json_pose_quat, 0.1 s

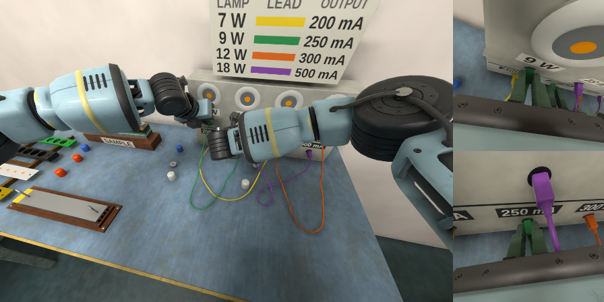R 642 -58 54, 69 -34 -64, -18 -94 29, 12. L 667 63 142, 57 -34 -75, -19 -94 28, 12. Base. Head 0 46. Camera 212 0 459, 70 0 -72, 0 -100 0
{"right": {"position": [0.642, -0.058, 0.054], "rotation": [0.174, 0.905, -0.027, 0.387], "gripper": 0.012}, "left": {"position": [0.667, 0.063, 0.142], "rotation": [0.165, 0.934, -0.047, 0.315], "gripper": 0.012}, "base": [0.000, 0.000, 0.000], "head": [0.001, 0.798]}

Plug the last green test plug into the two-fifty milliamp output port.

{"right": {"position": [0.641, -0.057, 0.054], "rotation": [0.173, 0.906, -0.027, 0.386], "gripper": 0.000}, "left": {"rotation": [0.165, 0.933, -0.046, 0.315], "gripper": 0.000}}
